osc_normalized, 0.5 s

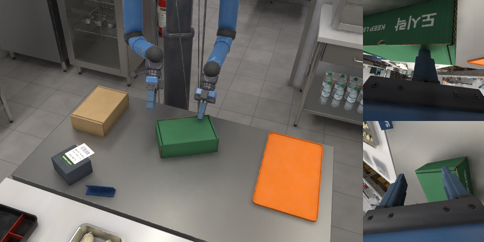R 474 -144 172, 65 -9 -75, -75 8 -66, 68. L 456 76 94, 67 -25 -69, 35 94 0, 0. Base. Camera 1646 -105 1111, -75 6 -66, 5 100 3

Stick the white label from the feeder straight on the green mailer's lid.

[0.391, -0.656, -0.051, -0.018, -0.064, -0.549, -0.45, 0.022, 0.097, 0.175, 0.063, 0.101, -0.285, 0.40, 0.000, 0.000, 0.000]
